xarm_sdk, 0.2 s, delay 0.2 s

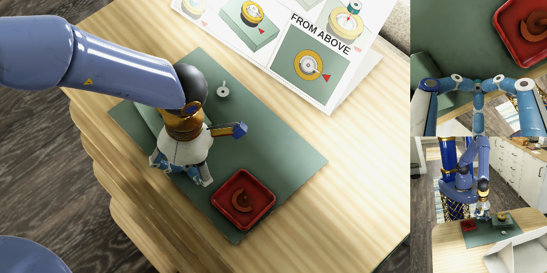R 467 -112 21, 0 0 -100, -100 -8 0, 14, tips 0 -16 132, 12 7 132, -13 7 132. Base. Camera 84 -344 933, 44 22 -87, 45 -89 0
arm.set_servo_cartesian([467.4, -111.5, 20.9, -179.9, 0.0, -85.3])
arm.set_gripper_position(85)
arm.move_thumb(0.0, -16.4, 132.2)
arm.move_index(12.1, 7.0, 132.1)
arm.move_middle(-12.9, 7.5, 132.3)
base.move(0.0, 0.0, 0.0)

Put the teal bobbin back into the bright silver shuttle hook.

arm.set_servo_cartesian([503.9, -80.3, 60.2, -179.8, 0.0, -72.5])
arm.set_gripper_position(4)
arm.move_thumb(0.0, -9.5, 127.1)
arm.move_index(2.2, 1.0, 124.1)
arm.move_middle(-1.9, 1.5, 124.2)
